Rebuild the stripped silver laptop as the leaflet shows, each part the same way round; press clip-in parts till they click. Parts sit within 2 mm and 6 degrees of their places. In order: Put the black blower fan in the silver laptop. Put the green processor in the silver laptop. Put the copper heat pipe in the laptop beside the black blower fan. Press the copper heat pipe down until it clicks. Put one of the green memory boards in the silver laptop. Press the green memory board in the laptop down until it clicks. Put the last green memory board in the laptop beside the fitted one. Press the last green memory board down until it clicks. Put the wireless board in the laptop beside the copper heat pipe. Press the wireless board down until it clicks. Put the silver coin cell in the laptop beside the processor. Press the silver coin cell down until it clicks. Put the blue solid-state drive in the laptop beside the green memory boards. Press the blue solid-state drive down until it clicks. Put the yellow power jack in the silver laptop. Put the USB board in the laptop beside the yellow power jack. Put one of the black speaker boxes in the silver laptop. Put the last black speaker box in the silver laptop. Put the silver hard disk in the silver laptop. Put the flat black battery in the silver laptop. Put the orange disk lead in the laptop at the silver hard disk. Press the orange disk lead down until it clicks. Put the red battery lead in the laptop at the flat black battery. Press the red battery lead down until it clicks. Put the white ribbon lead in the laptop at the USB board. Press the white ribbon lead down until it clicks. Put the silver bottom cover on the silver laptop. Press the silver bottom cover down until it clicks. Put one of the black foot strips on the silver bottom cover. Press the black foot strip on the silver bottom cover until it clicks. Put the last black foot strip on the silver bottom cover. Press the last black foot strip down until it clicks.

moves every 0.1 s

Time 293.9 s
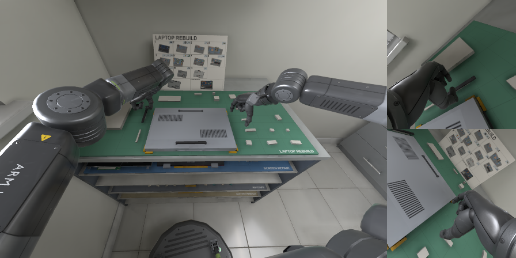C548 R554593354500600501456499590058t515497624i515596625m506543574r490540566l479539560e625536281 L445601373493600500600507500007t517469607i518437608m506457574r490459566l479460559e444546299 E489541

hold
L498499499501500500500
hold
hold
L500505499
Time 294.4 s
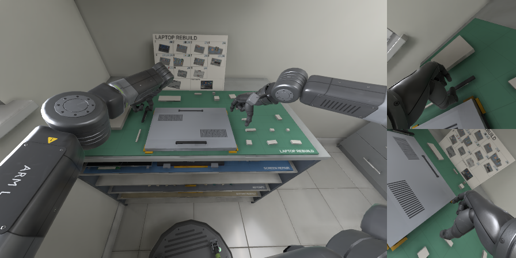C548 R554592354500600501456499590058t515497624i515596625m506543574r490540566l479539560e625536281 L445603373492600500600508501007t517469607i518437608m506457574r490459566l479460559e445548299 E489541

L501511498e503512500
L501515498e503515500
L499512498e502513500
L499507498
hold
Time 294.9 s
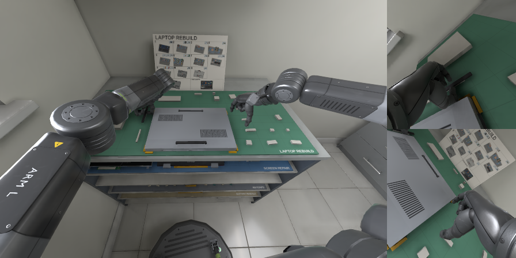C548 R554593354500600501456499590058t515497624i515596625m506543574r490540566l479539560e625536281 L445609373492600500600508501006t517468606i518437608m506457574r490459566l479460559e445553299 E489541

hold
hold
Lt500497500i501505500
hold
Li500505500
L499499499t500498500i500506500
